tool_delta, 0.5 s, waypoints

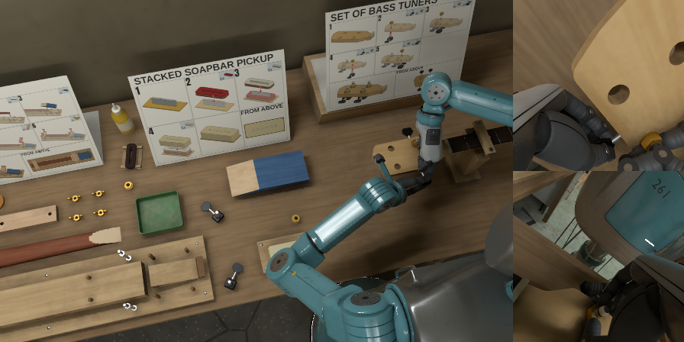R 439 1120 462, -1 100 -3, -1 -3 -100, 7, tips 18 30 107, 18 62 108, 7 44 74. L 449 1141 416, 92 10 38, 8 -100 5, 0, tips 15 -40 124, 24 -54 126, 6 -55 126. Base. Camera 1273, 0 93 36, 100 0 0

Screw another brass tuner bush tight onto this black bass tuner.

R502496502501498596493t502515493i503485492m500500495 L500500500500500500500t500486495i498510496m500505497 B500500500
